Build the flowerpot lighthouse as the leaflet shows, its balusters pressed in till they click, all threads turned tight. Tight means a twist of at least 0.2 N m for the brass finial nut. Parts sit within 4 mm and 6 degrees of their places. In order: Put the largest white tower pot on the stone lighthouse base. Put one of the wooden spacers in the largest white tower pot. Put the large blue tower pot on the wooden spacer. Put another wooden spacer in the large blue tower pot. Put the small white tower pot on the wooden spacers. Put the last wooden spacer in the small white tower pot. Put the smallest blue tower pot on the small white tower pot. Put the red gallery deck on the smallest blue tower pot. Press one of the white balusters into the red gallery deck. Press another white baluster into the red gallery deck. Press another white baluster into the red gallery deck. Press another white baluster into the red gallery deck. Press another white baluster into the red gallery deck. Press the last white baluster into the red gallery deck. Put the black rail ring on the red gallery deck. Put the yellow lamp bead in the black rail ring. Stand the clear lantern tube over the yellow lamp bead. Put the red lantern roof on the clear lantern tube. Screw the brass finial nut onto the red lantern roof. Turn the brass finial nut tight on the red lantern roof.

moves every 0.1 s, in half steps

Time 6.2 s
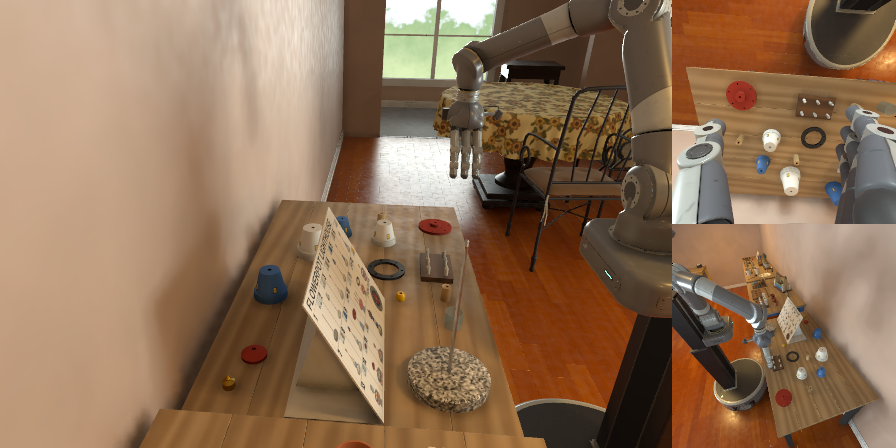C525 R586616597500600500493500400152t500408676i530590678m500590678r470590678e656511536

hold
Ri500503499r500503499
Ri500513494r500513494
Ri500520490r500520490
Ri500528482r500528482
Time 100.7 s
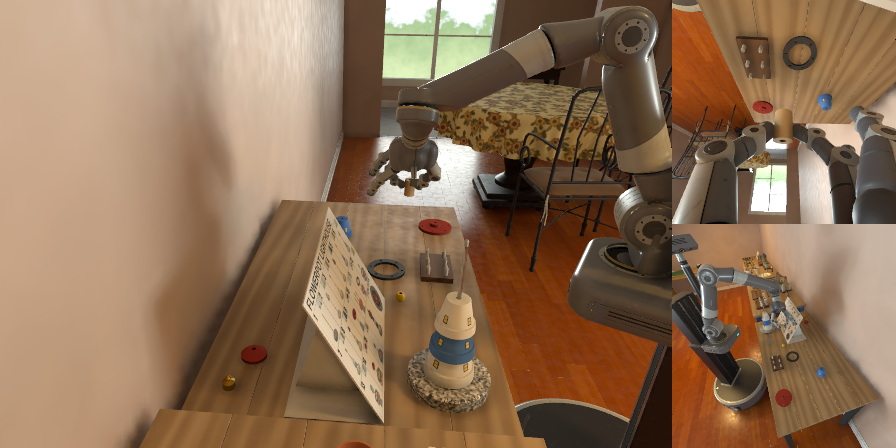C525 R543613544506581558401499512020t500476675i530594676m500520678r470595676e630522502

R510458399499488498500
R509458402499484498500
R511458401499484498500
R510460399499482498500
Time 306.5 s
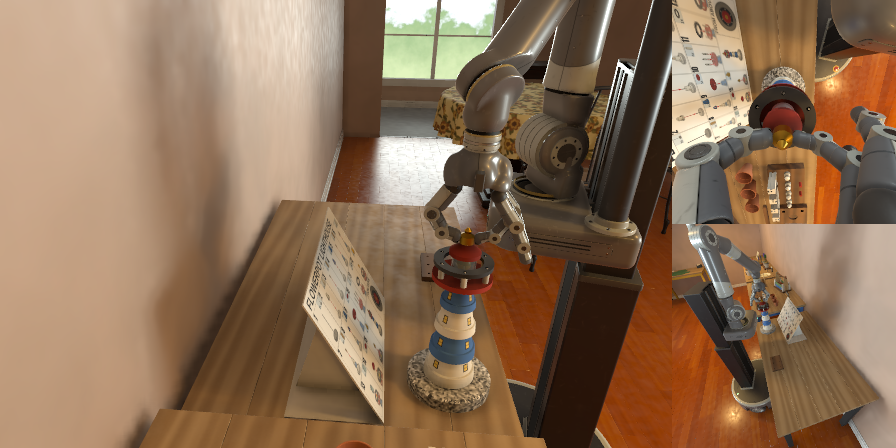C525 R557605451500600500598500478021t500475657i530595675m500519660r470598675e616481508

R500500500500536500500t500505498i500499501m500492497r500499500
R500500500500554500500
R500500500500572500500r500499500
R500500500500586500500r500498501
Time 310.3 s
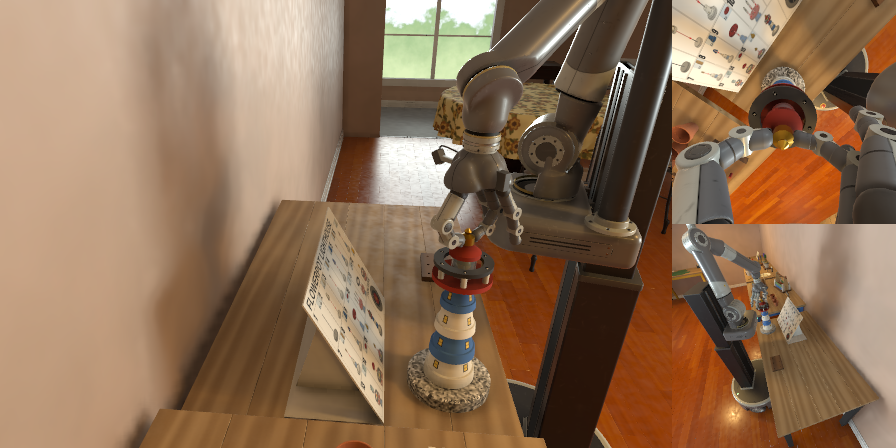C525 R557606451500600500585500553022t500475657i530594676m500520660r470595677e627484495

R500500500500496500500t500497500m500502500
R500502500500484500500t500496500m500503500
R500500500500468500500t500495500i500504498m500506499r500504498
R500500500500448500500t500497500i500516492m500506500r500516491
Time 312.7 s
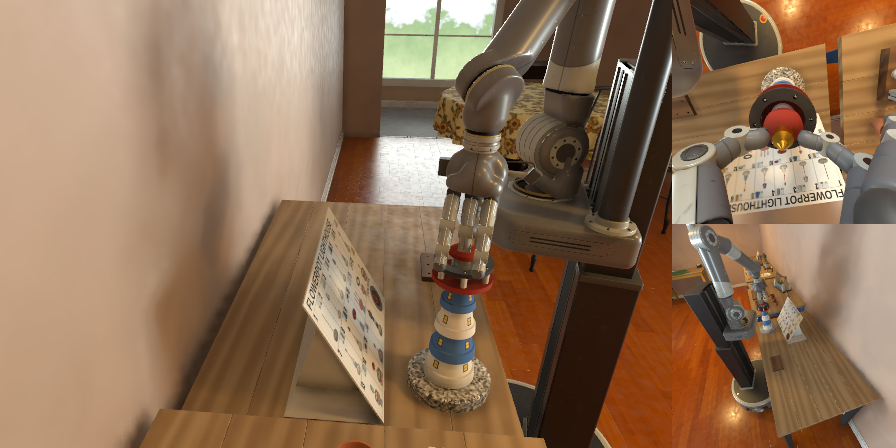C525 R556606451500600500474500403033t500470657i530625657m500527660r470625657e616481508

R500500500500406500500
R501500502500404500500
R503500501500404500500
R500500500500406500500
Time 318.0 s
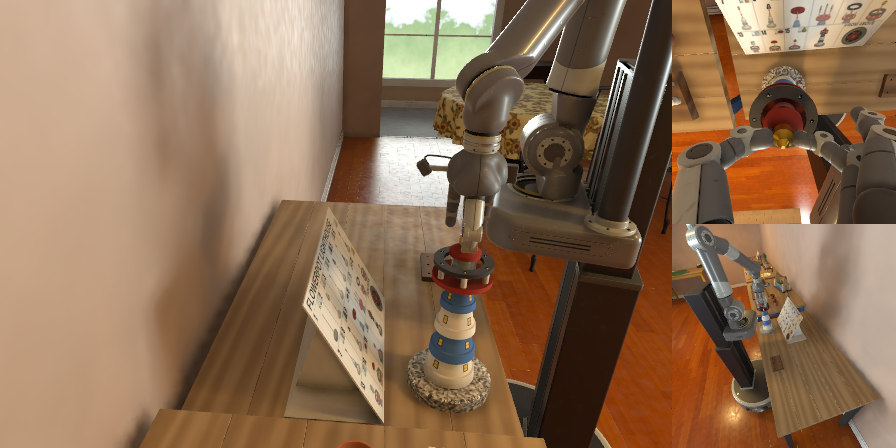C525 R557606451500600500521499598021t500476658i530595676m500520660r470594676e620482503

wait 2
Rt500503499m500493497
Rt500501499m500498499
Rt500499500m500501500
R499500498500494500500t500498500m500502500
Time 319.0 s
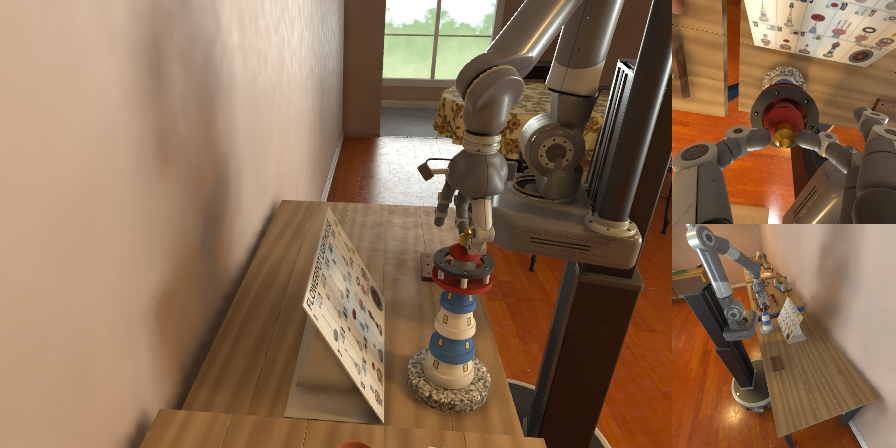C525 R556606451500600500490500599032t500471658i530602672m500527661r470602673e619482504

R497500499498416501500i500520488r500517490
R499498498500406500500i500515490r500514490
R499500498500400500500i500512491r500512491
R500500500500400500500i500508494
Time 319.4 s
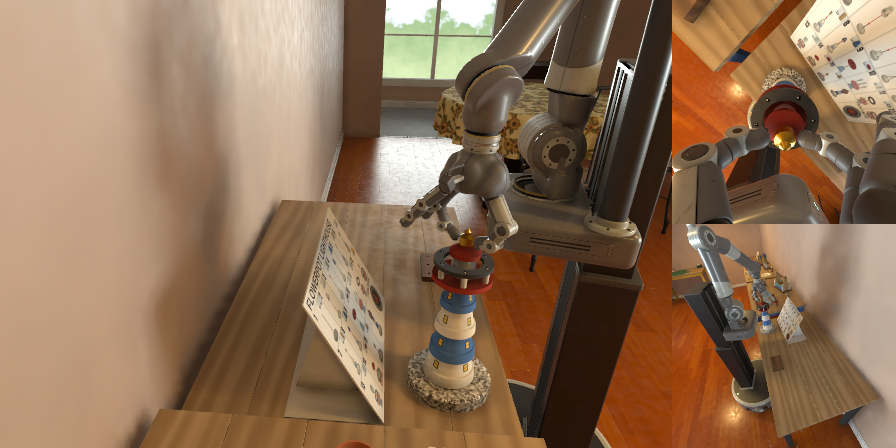C525 R556606450500600500426500567033t500471658i530621660m500527661r470621660e617482506

R500500500500402500500i500505496r500506495
R500500500500404500500
R500500500500406500500i500501499
R500498500500406500500
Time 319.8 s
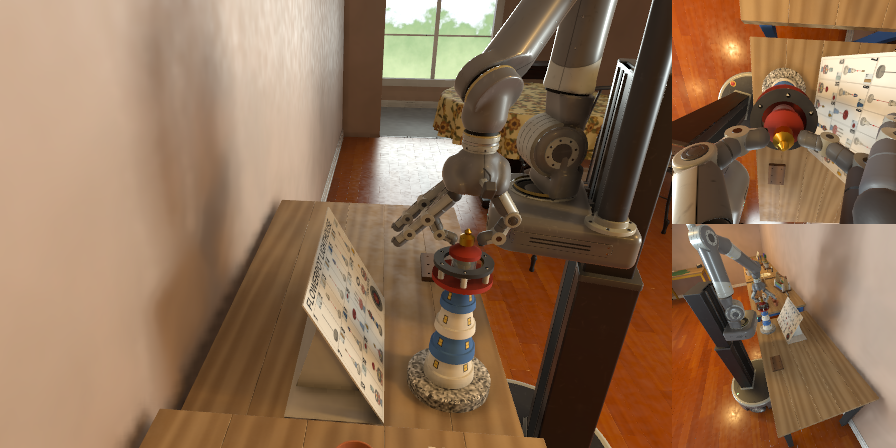C525 R556606450500600500400500500033t500470658i530624658m500527661r470624657e616482507

R500498500500404500500
R500500500500404500500i500502498
R502500499500406500500
R502500499500406500500
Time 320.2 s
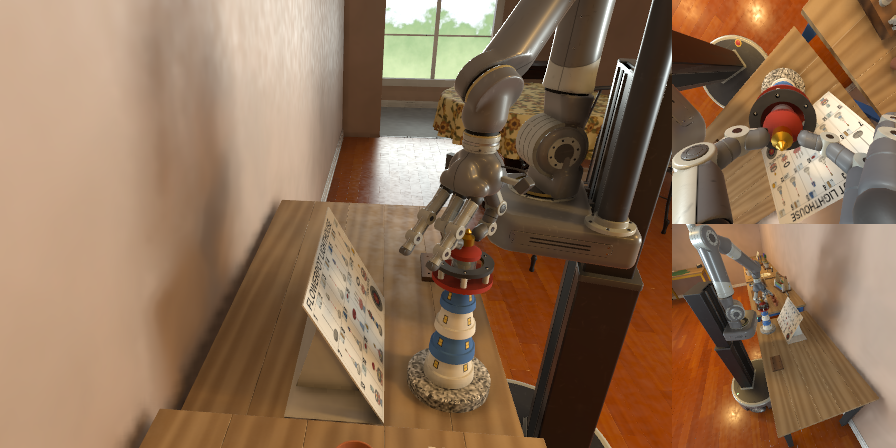C525 R556606450500600500426500433033t500470658i530623659m500527661r470625657e615481507

R500500500500404500500
R500500500500404500500
R500500500500406500500
R502500499500406500500
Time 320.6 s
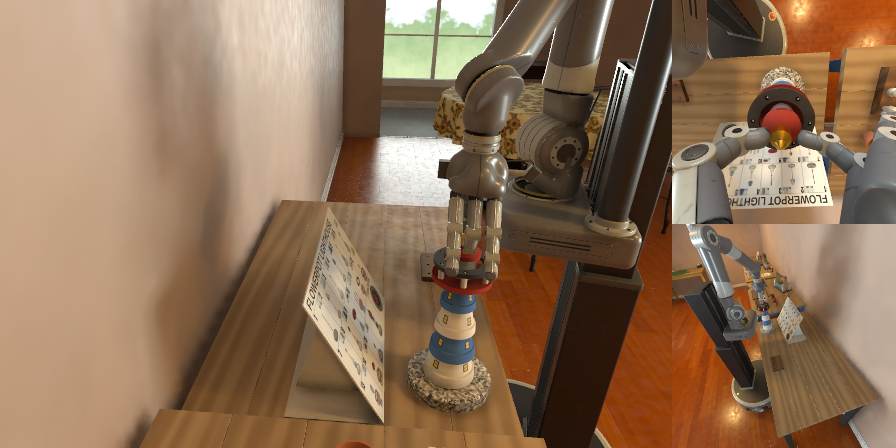C525 R556606450500600500490500401033t500470658i530623659m500527661r470625657e615481508

R502500499500404500500
R501500502500404500500
R501500502500406500500
R501500502500406500500
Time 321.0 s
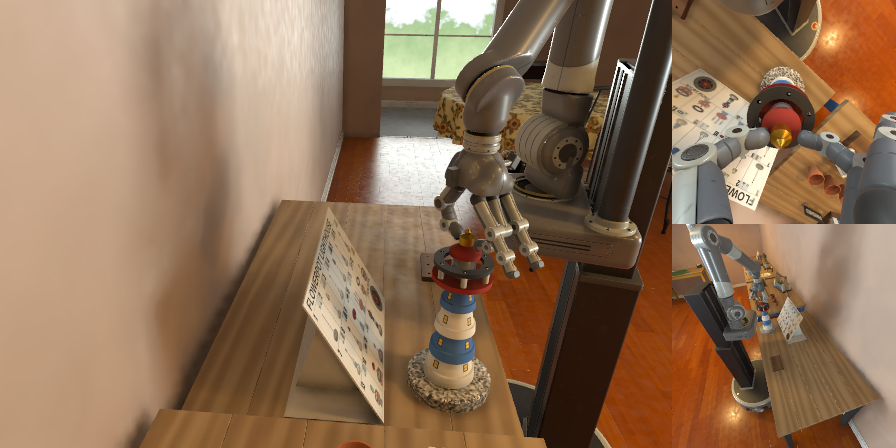C525 R557606450501600500559500419034t500470658i530623659m500527661r470625657e614481508

R501500502500404500500
R500498500500404500500
R500498500500404500500
R501500502500404500500
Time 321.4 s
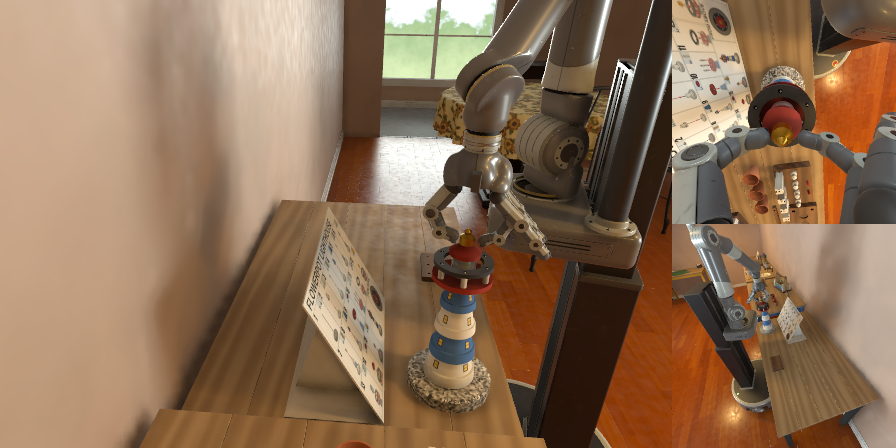C525 R557605450501600500598499481034t500470658i530623659m500527661r470625657e614481509

R501500502500408500500
R500500500500426500500
R500500500500448500500
R500500500500474500500
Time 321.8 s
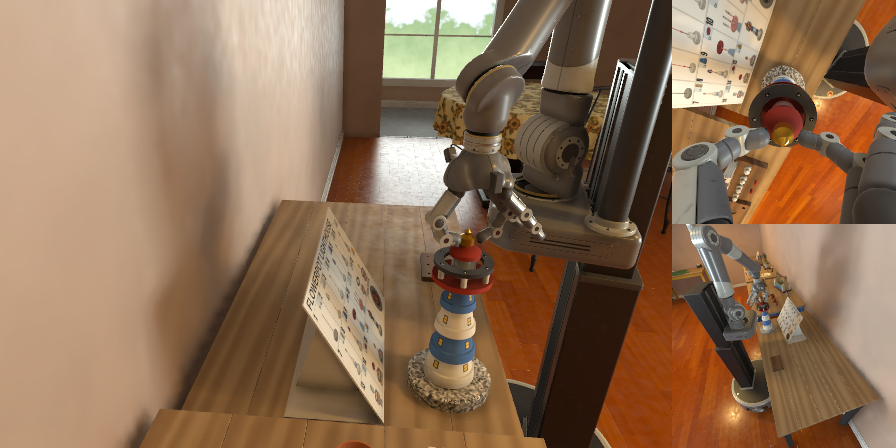C525 R557605450501600500595499530034t500470658i530623659m500527661r470625657e614481509

hold
hold
R501500502t500505500i500502498m500494500
hold
Rt500505500
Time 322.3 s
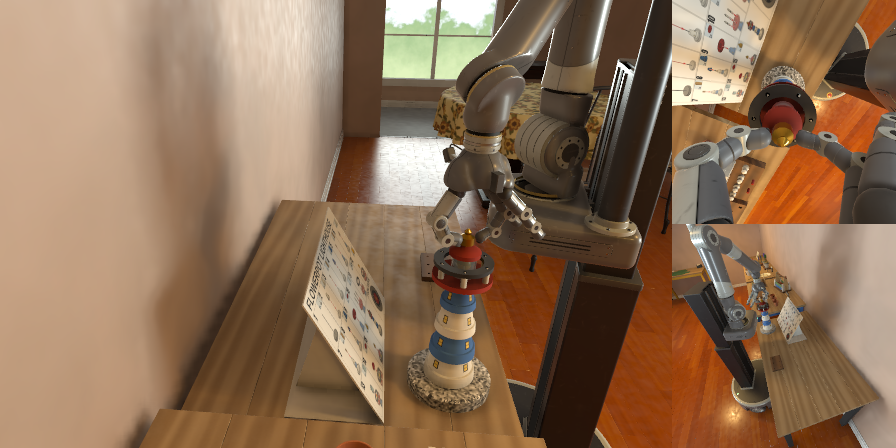C525 R557605451501600500595499531029t500472658i530623659m500525661r470625657e614481509

Rt500501500m500494500
Rt500498500m500494500
R501500502500504500500t500499499m500498499
R500500500500516500500t500502498i500501499m500496497r500497503
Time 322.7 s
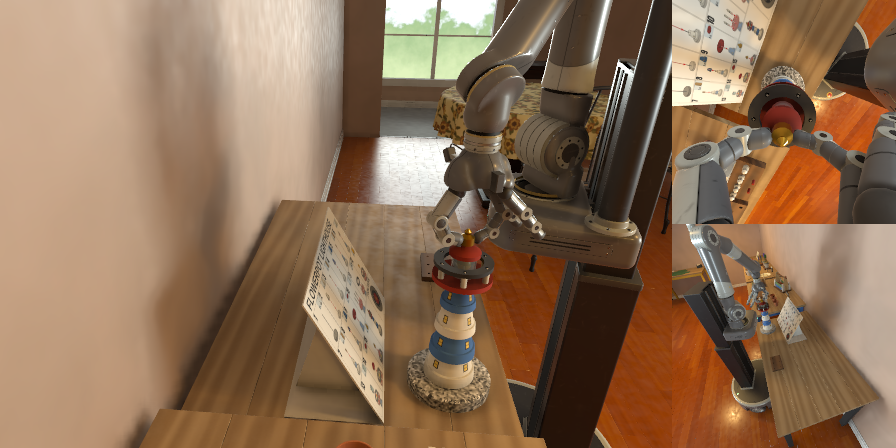C525 R557605451501600500595499530023t500473658i530622659m500520661r470625657e614481509

R499500498500530500500t500505498i500497503m500494496r500493506
R499500498500550500500t500506498i500493506m500493496r500493506
R500500500500568500500t500506498i500491507m500491496r500492506
R500500500500582500500t500506498i500491507r500492506
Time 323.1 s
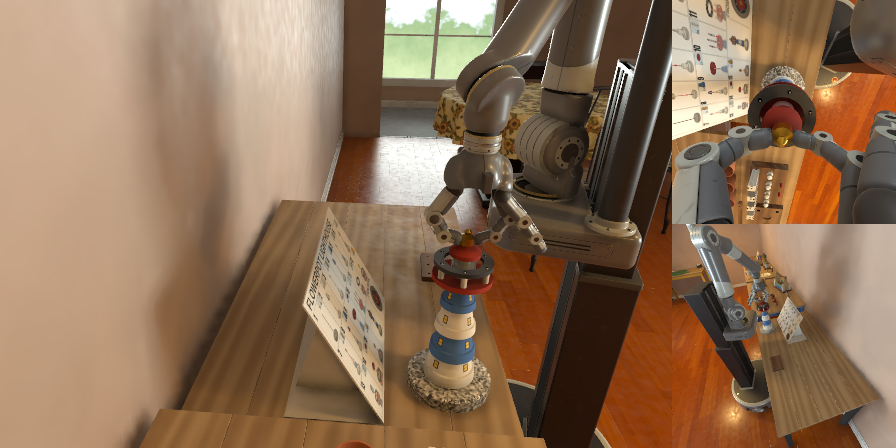C525 R557606450501600500600499493022t500474657i530616664m500519660r470618663e614481509

R500500500500592500500i500493505r500492506
R500500500500596500500i500495503r500492505
R502500499500596500500i500497502r500492505
R503500501500596500500i500496502r500492505
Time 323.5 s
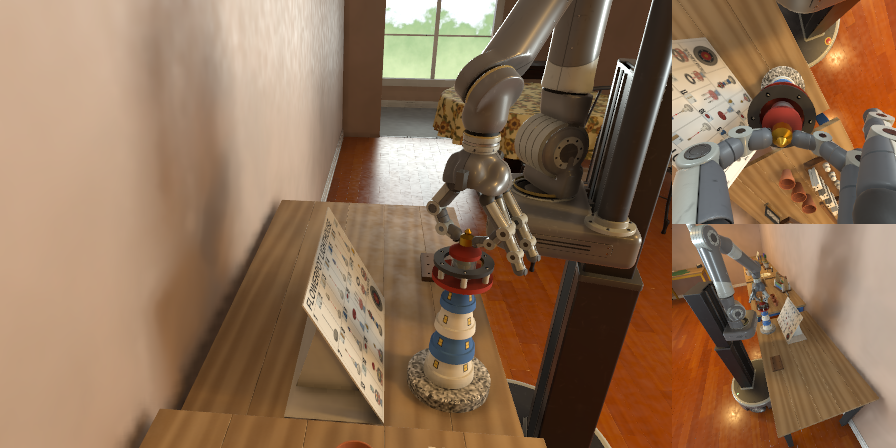C525 R556606450500600500570500429021t500474658i530608670m500519660r470608670e614481508

R503500501500596500500i500495503r500492505
R503500501500596500500r500492504
R502500499500596500500i500495503
R503500498500596500500
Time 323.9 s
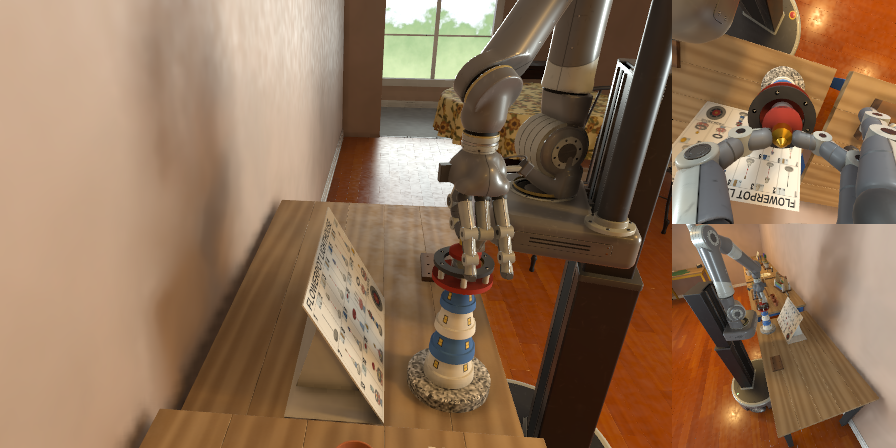C525 R556606450500600500504500400021t500474658i530603673m500519660r470598675e614481508

R503500498500594500500r500496502
R503500498500594500500
R502500499500596500500
R502500499500596500500
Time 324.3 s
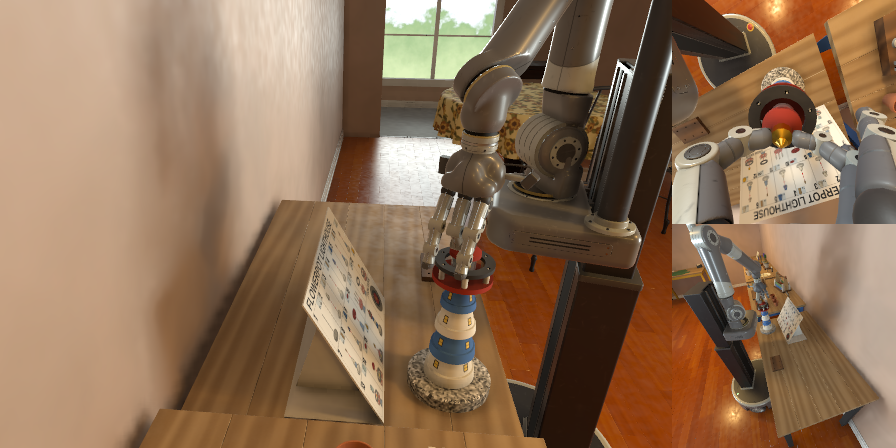C525 R556606450500600500436500423021t500474658i530601674m500519660r470595676e615481508

R503500498500596500500
R503500498500596500500e509500492
R503500498501596502500
R502500499501596502500
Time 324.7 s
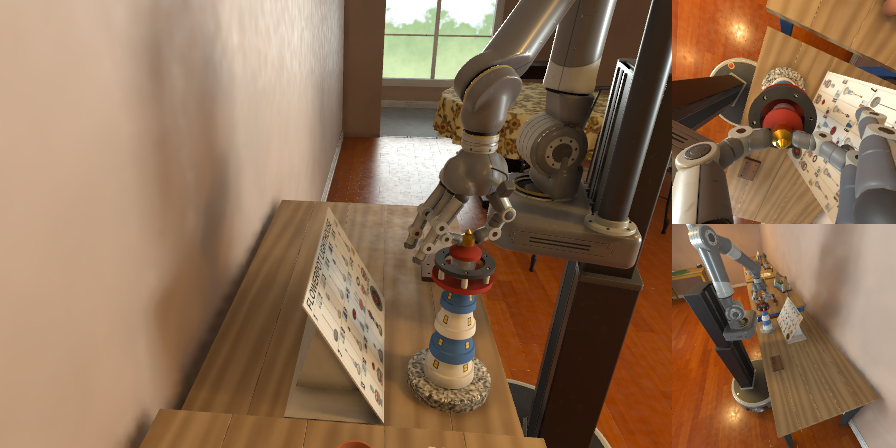C525 R556606451500600500403500477021t500475658i530601674m500519660r470595677e616481507

R502500499500596500500
R502500499500596500500
R502500496500596500500
R502500496500596500500
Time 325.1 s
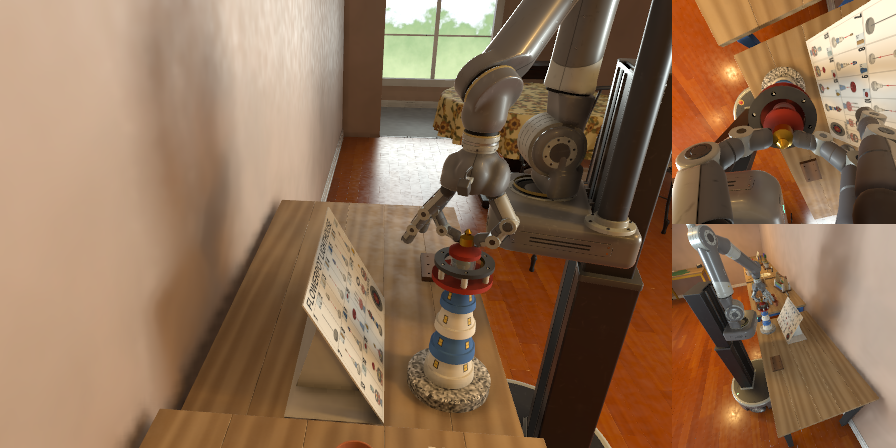C525 R556606451500600500417500556021t500475657i530601674m500520660r470595677e617482506

R501500497500596500500
R502500496500600500500
R502498496500600500500
R501498497500600500500
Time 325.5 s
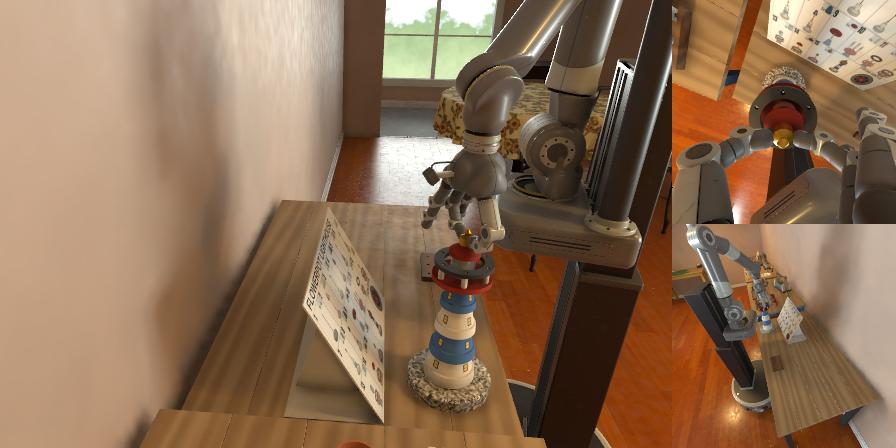C525 R556606451500600500479500598021t500476657i530601674m500520660r470595677e619482505

R501500497500588500500e512502488
R501500497500550500500
hold
hold
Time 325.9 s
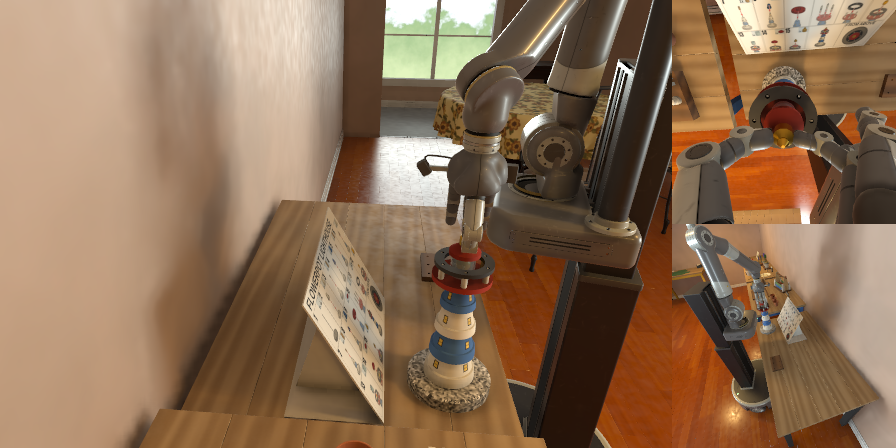C525 R557606451500600500521500598021t500476657i530601674m500520660r470595677e620482503

hold
Rt500502499m500494498
Rt500501500m500499500
Rt500499500m500501500
R499500498500494500500t500497500m500502500
R499500498500482500500t500496500m500503500
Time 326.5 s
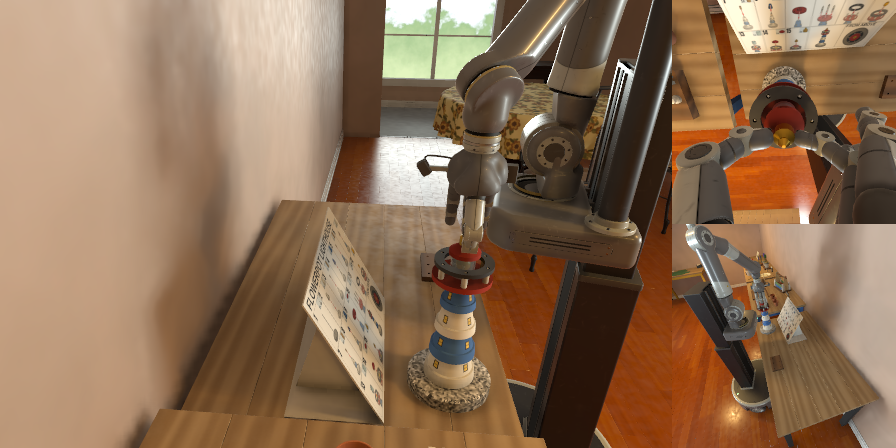C525 R557606451500600500520500598024t500475658i530601674m500522661r470595677e620482503

R500500500500468500500t500495500i500505497m500505500r500507497
R500500500500450500500t500497500i500513492m500505499r500517491
R500500500500432500500i500514491r500523486
R498500501500416500500i500512492m500501499r500519487
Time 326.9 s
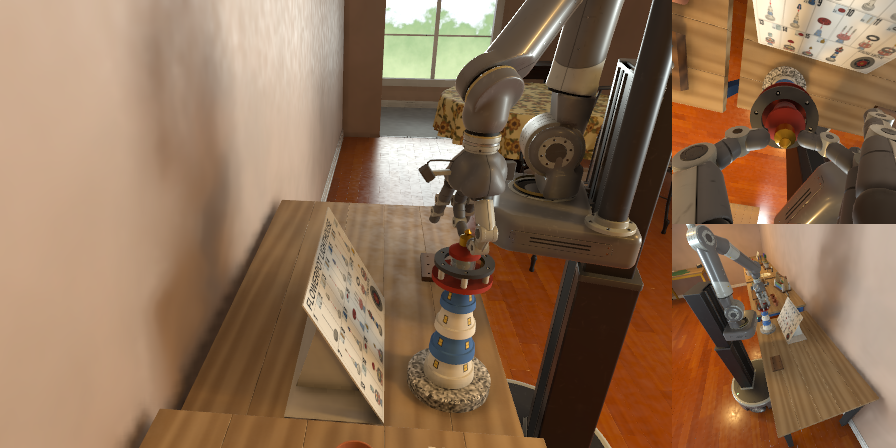C525 R556606451500600500482500598033t500471657i530612668m500527660r470609669e619482504

R498500501500406500500i500507495r500512491
R499500498500402500500i500505496m500499500r500508493
R499500498500400500500i500506495r500506495
R500500500500400500500
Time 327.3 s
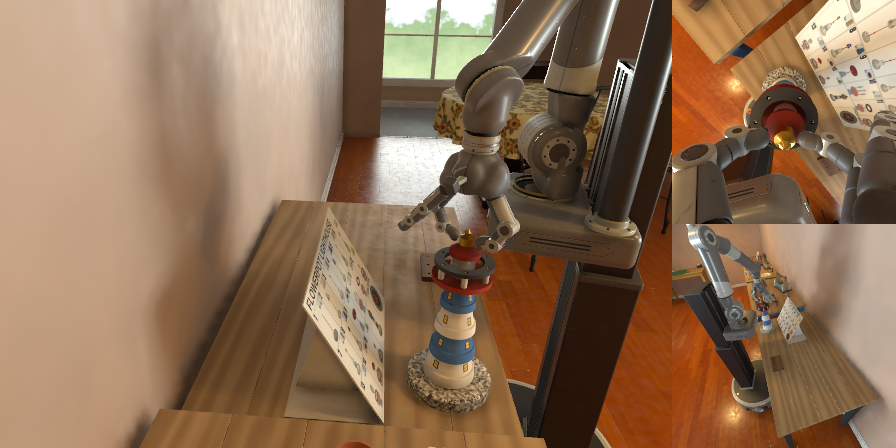C525 R556606451500600500420500560034t500470657i530619662m500527660r470622659e617482506

R500498500500400500500i500505495
R500498500500402500500i500504496
R499500498500404500500
R500500500500406500500i500505496
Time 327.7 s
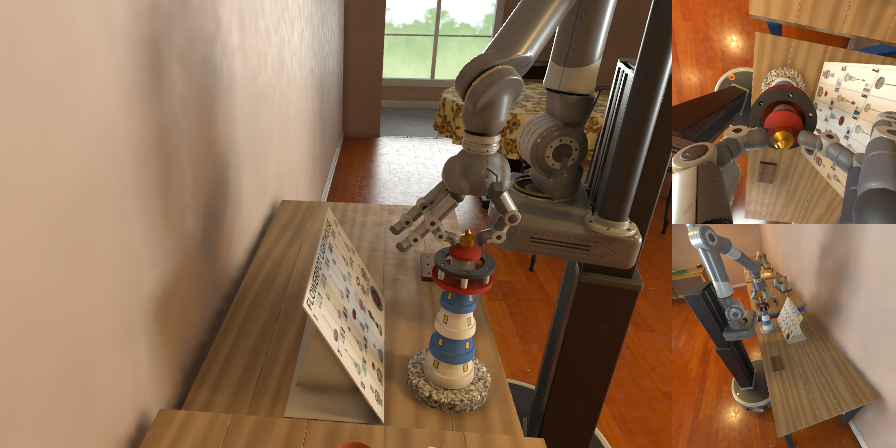C525 R556606450500600500401500488033t500470658i530621661m500527660r470625657e616481507

R500500500500406500500
R502500499500406500500
R502500499500406500500i500501499
R502500499500406500500
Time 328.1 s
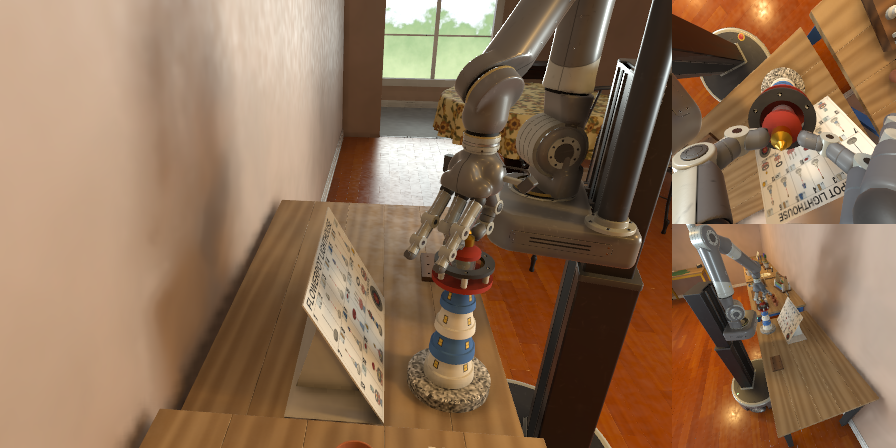C525 R556606450500600500427500432033t500470658i530625657m500527660r470625657e615481507

R500500500500406500500
R500500500500404500500
R501500502500404500500
R503500501500406500500
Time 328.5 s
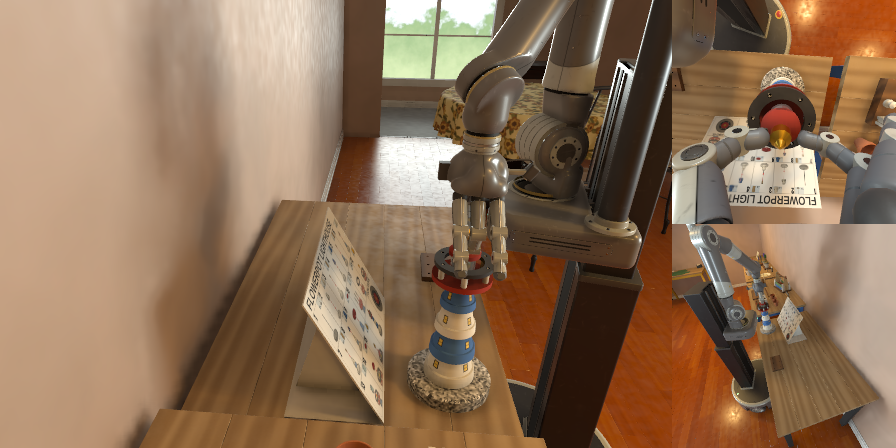C525 R556606450500600500501500400033t500470658i530625657m500527660r470625657e615481508

R502500499500406500500
R500500500500406500500
R501498502500406500500
R501498502500404500500
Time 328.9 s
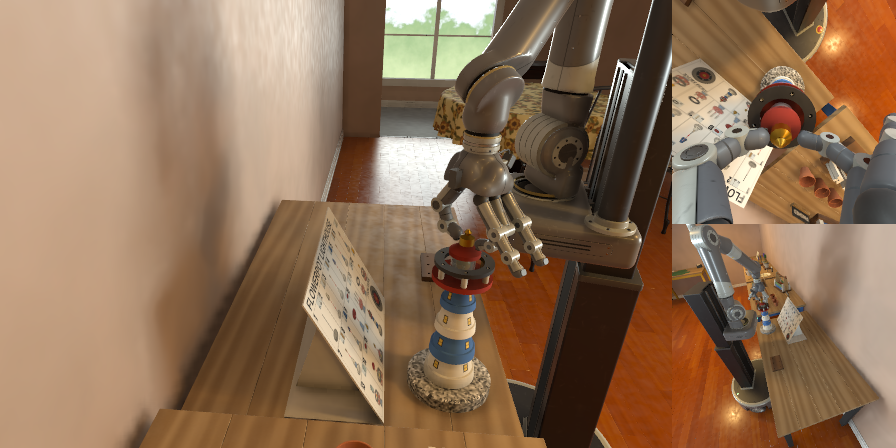C525 R557606450500600500567499426033t500470658i530625657m500527660r470625657e615481508

R501500502500404500500
R501500502500406500500
R501500502501404502500
R501500502501410502500
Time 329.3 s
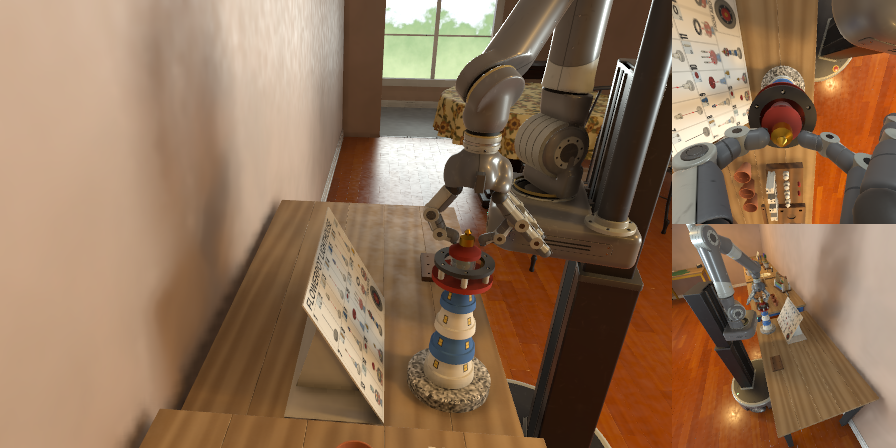C525 R557606450500600500600500490033t500470658i530625657m500527660r470625657e615481509

R500500500500428500500
R498500501500450500500
R500500500500476500500
hold
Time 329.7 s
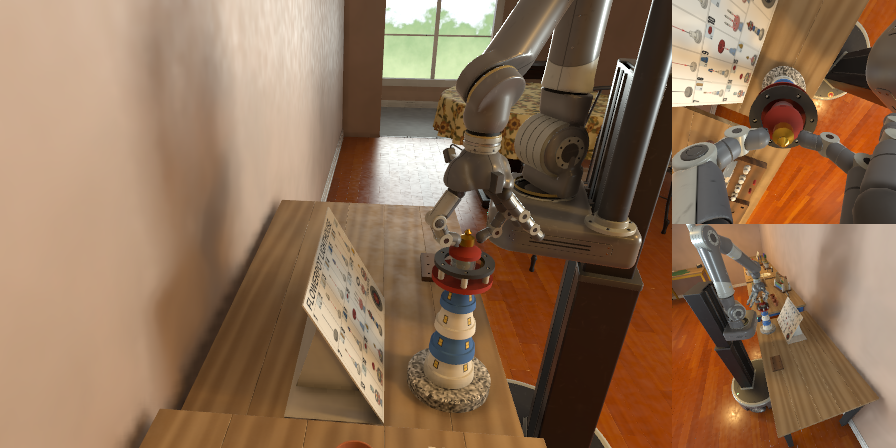C525 R557606451500600500596500530033t500470658i530625657m500527660r470625657e614481509

R500500500
hold
Rt500505500m500496500
hold
Rm500496500
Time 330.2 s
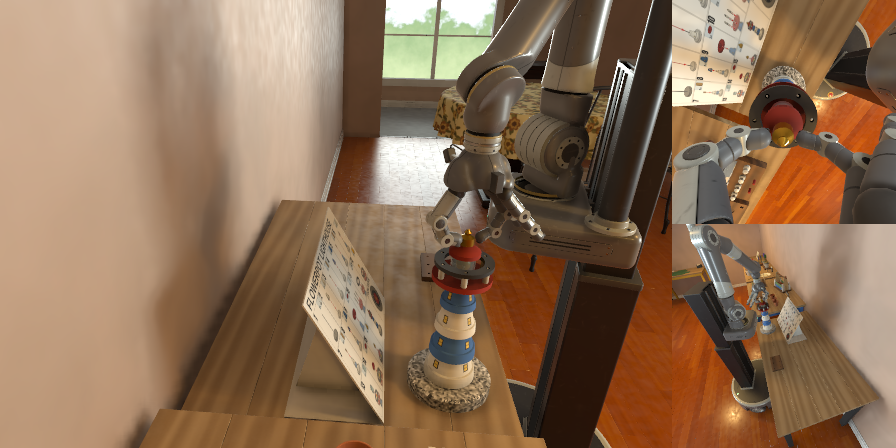C525 R557606451500600500595500530028t500473658i530625657m500524660r470625657e614481509

Rt500503500m500496500
R503500501500502500500t500498500m500496500
Rm500496500
R501500502500506500500t500500499m500499499
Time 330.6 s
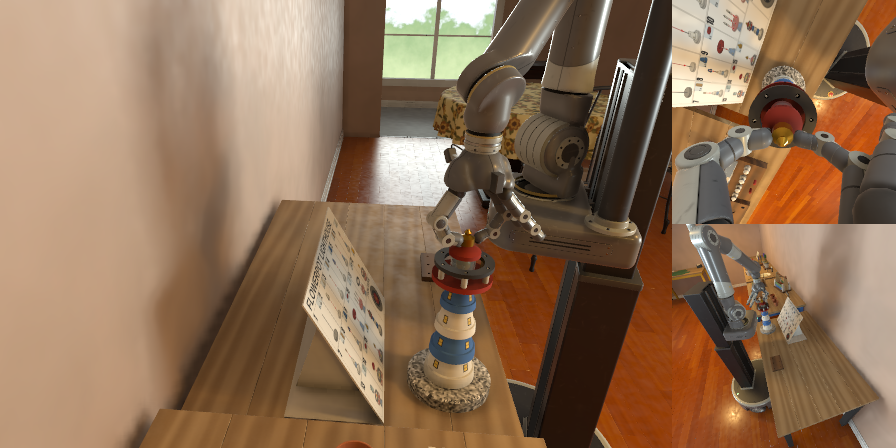C525 R557606451500600500596500529024t500473658i530625657m500521660r470625657e615481509

R500500500500518500500t500504498i500496503m500497498r500497502
R500500500500534500500t500506498i500493506m500494497r500493506
R500500500500554500500i500493506r500492506
R500500500500570500500t500506498i500492506m500493497r500492506
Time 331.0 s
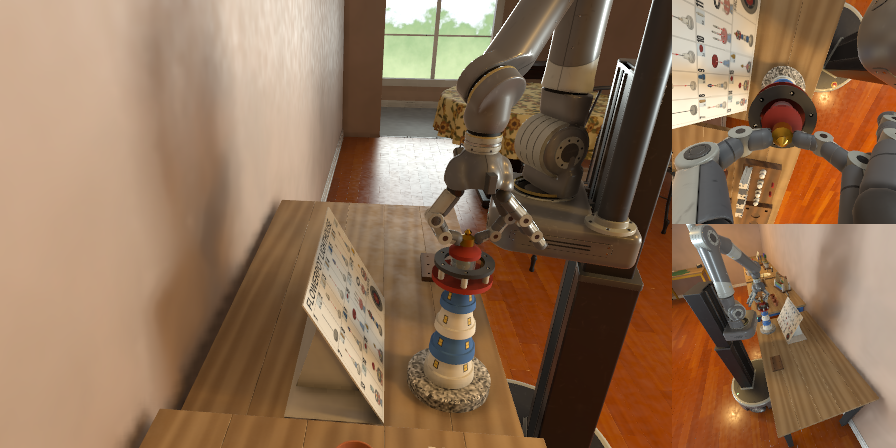C525 R557606450500600500600500503022t500474657i530619662m500519659r470619662e614481509

R500500500500584500500t500506498i500492506m500493498r500492506
R502500499500592500500i500492506r500492505
R503500501500596500500i500492505r500492505
R503500501499596498500i500492505r500492505
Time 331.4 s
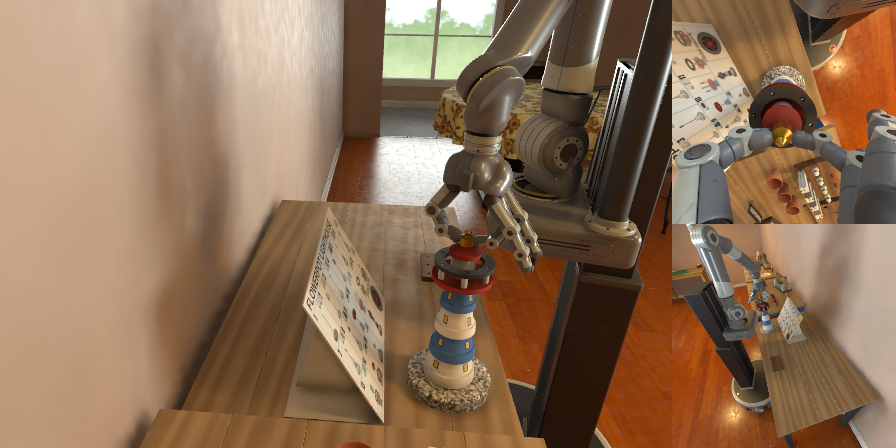C525 R556606450500600500580500440021t500474658i530610668m500519659r470609668e614481508

R503500501499596498500i500492505r500492505
R503500501500596500500i500492505r500492505
R504500500500596500500i500493504r500491504
R503500498500596500500
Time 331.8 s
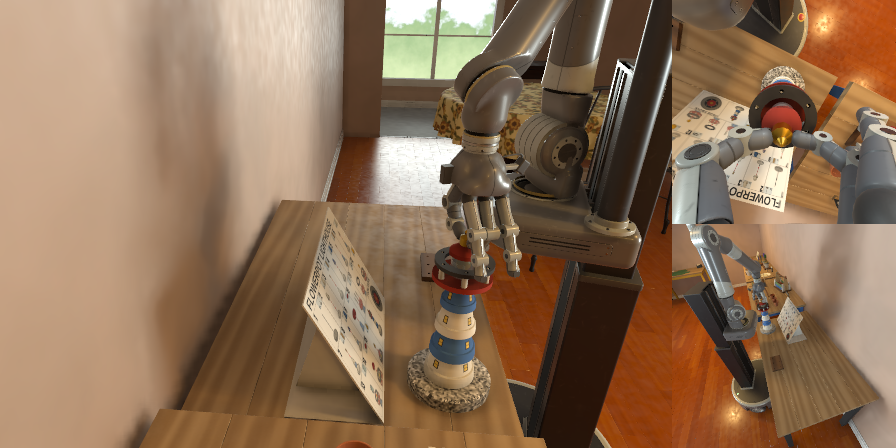C525 R556606450500600500519500402021t500474658i530601674m500519659r470600674e614481508

R503502498500596500500
R502502499500596500500r500498501
R502500499500596500500
R503500498500596500500
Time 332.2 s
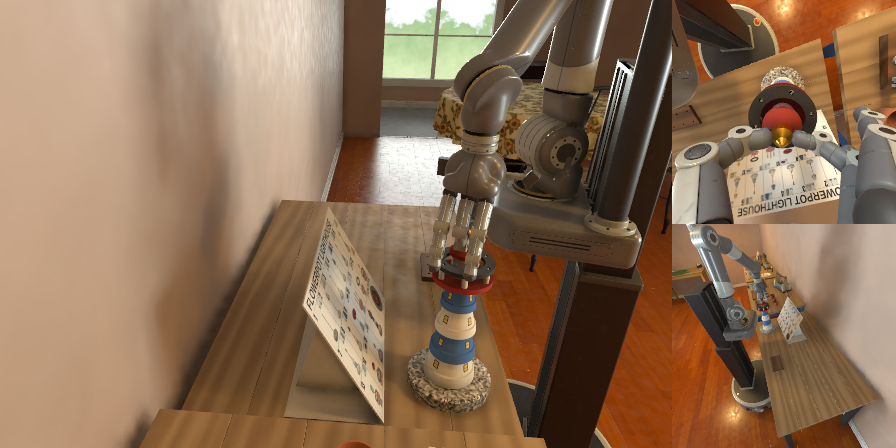C525 R556606450500600500448500415021t500474658i530599675m500519659r470595676e615481508

R503500498500596500500
R503500498500596500500
R503502498500596500500
R502502499500596500500e507502491
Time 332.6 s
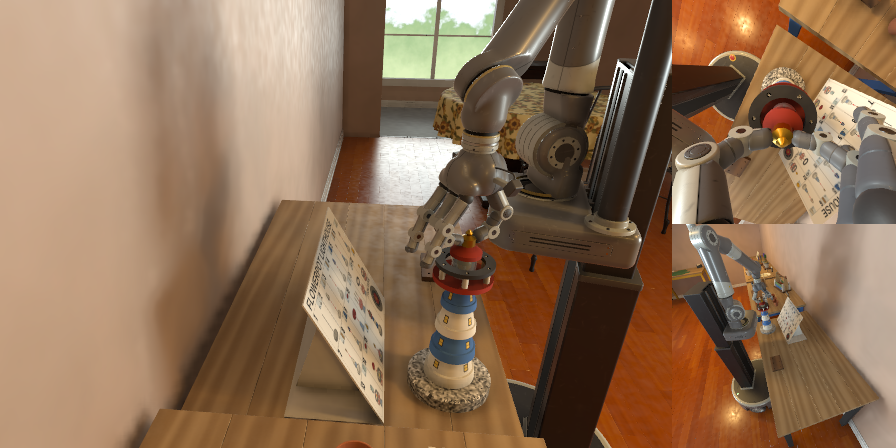C525 R556606451500600500404500472021t500475657i530599675m500519660r470595676e615481507

R501500497500594500500
R501500497501596502500
R502500496500596500500
R501500497500598500500
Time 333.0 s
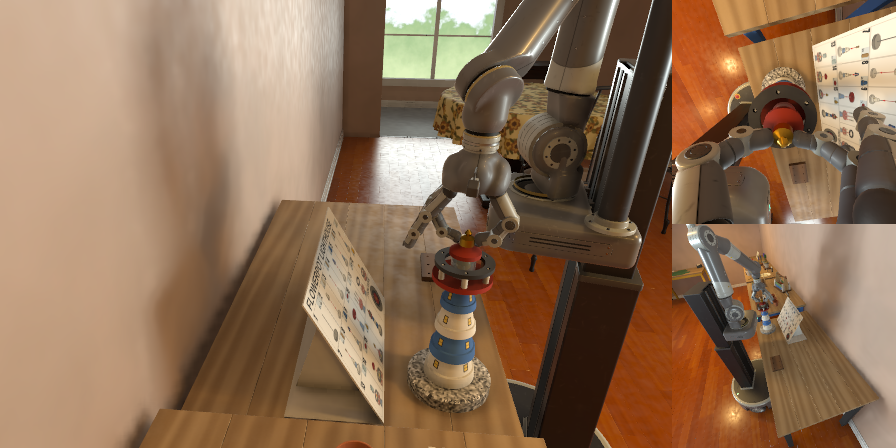C525 R556606451500600500410500544021t500475657i530599675m500520660r470595676e617482506

R501500497500600500500
R501500497500600500500
R501500497500600500500
R500500496500600500500
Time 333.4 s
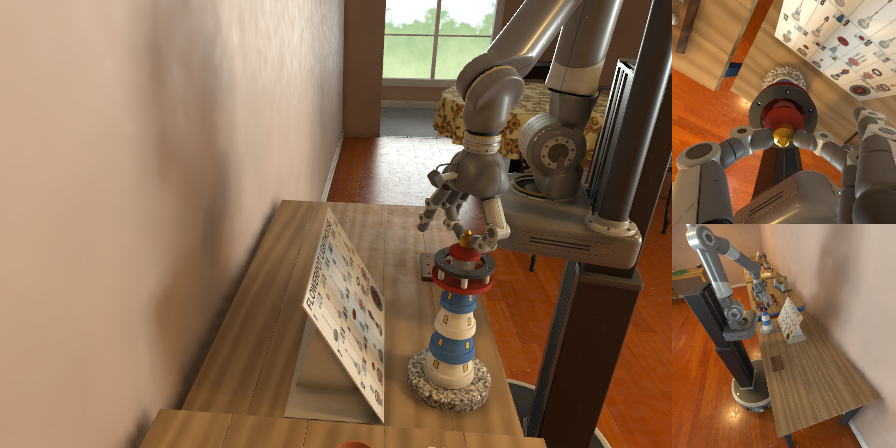C525 R557606451500600500465500594021t500476657i530599675m500520660r470595676e619482505

R500500496500600500500
R498500497500576500500
R498500497500536500500
Ri500499500m500491496
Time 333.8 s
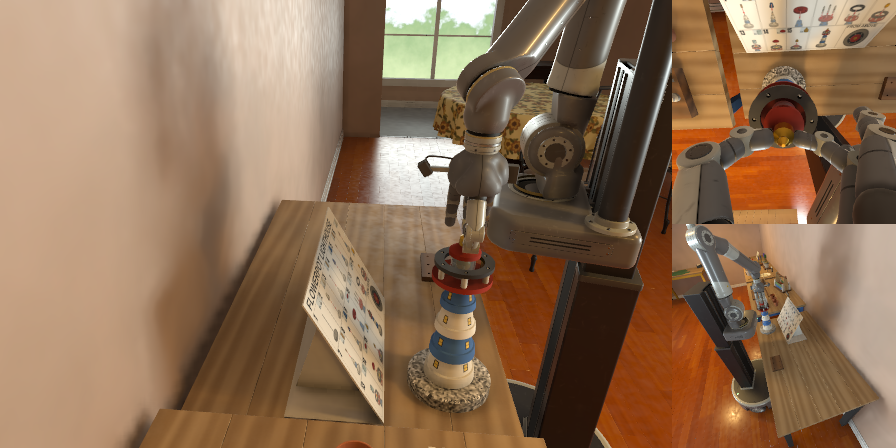C525 R557606451500600500519500598021t500476657i530599675m500520660r470595676e620482504

hold
hold
R500500500500500500500t500504499i500497501
hold
hold
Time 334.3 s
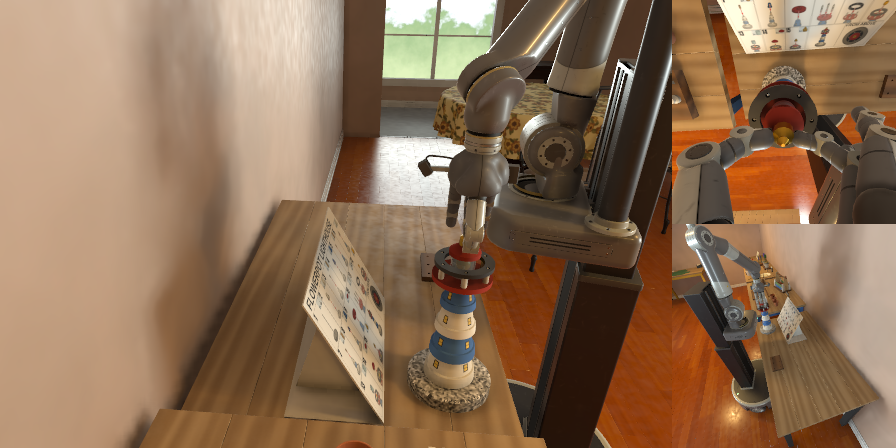C525 R557606451500600500520500598021t500476657i530596676m500520660r470595676e620482504

hold
R500500500
hold
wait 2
R497500499t500504499m500493497
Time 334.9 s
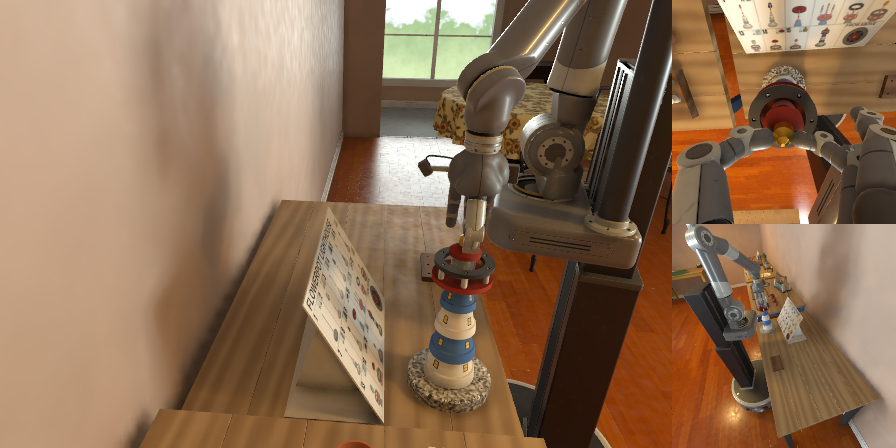C525 R557606451500600500519500598021t500476658i530595676m500520660r470595676e621482504

R496500498500498500500t500501500m500497499
Rt500499500m500501500
R497500499500496500500t500498500m500501500
R497500499500484500500t500496500m500502500
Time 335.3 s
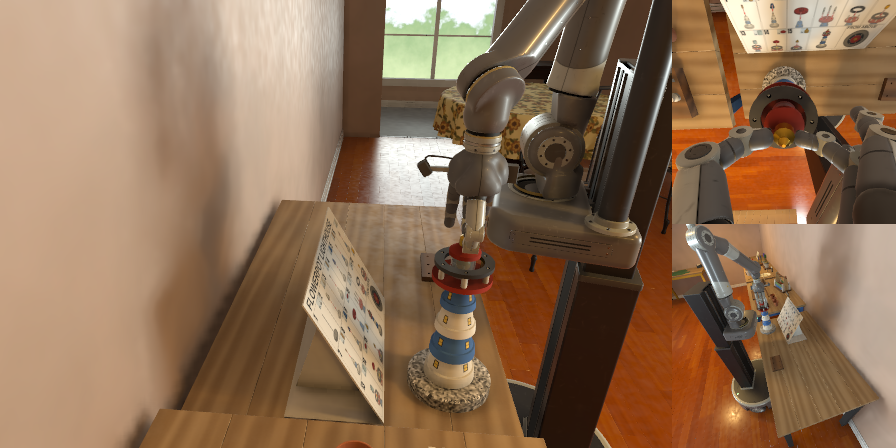C525 R557606451500600500516500599025t500474658i530595676m500523660r470595676e620482504

R499500498500468500500t500495500m500503499
R500500500500448500500t500497500
R498500501500432500500t500498500m500503499
R498500501500416500500i500502499m500502500r500502499
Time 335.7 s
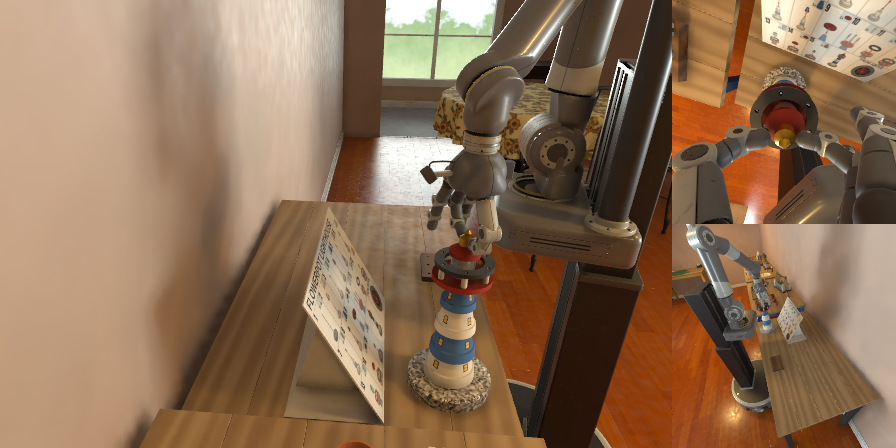C525 R556606451500600500480500598031t500471658i530595676m500525659r470595676e619482505

R497500499500408500500i500515492r500515492
R499500498500404500500i500520489m500501501r500517491
R500500500500402500500i500520488r500516490
R500500500500402500500i500516489r500515489
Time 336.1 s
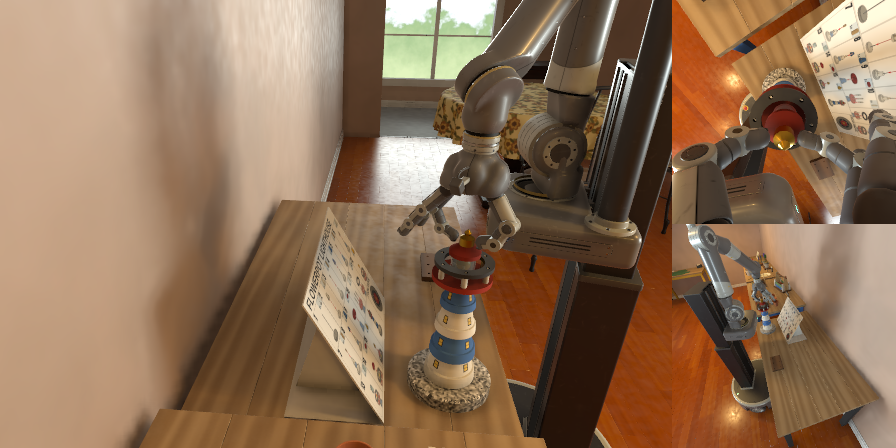C525 R556606451500600500414500552033t500471658i530615665m500527660r470612667e617482506

R500500500500402500500i500510491r500513490
R499500498500402500500i500507494r500509493
R500500500500402500500i500504496r500505496
R500500500500404500500r500503498
